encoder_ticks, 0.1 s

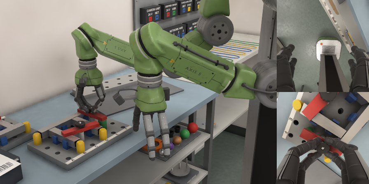R joints 10 -9 48 76 115 154 126, 473 -270 90, -1 0 -100, 93 -36 -1, 5, tips 19 -10 146, 18 11 145, -18 10 146, -18 -10 146. L joints -17 -47 88 75 112 157 -141, 373 109 154, 0 0 -100, 0 -100 0, 126, tips 18 74 147, 18 -74 147, -18 -74 147, -18 74 147. Torso joints 786. Base. Camera 603 868 606, -24 -90 -38, -96 26 -2
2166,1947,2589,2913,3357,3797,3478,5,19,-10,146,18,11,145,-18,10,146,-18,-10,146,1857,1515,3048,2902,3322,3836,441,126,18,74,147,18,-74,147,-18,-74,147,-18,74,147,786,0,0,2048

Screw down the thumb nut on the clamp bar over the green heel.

2165,1978,2521,2969,3321,3836,3773,0,19,-7,145,18,8,144,-18,6,144,-18,-6,144,1857,1516,3045,2903,3323,3835,442,126,18,74,147,18,-74,147,-18,-74,147,-18,74,147,787,0,0,2048
